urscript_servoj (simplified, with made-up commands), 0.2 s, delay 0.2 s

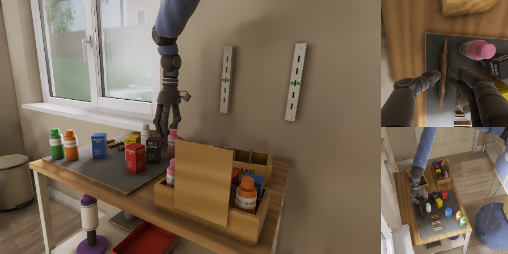R joints 108 16 -127 90 -58 19 -18, 826 -60 81, -3 0 -100, -100 -1 3, 17, tips 0 -20 177, 15 19 178, -15 19 178. Torso joints 631. Base. Camera 178 -525 300, 85 48 -24, 50 -87 4
servoj([1.8846, 0.2860, -2.2212, 1.5705, -1.0184, 0.3241, -0.3130])
rq_move(227)
set_thumb([0.000, -0.020, 0.177])
set_index([0.015, 0.019, 0.178])
set_middle([-0.015, 0.019, 0.178])
set_torso([0.631])
set_base([0.000, 0.000, 0.0000])

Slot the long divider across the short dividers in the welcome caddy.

rq_move(245)
set_thumb([0.000, -0.015, 0.177])
set_index([0.015, 0.015, 0.178])
set_middle([-0.015, 0.013, 0.178])
set_base([0.000, 0.000, 0.0002])
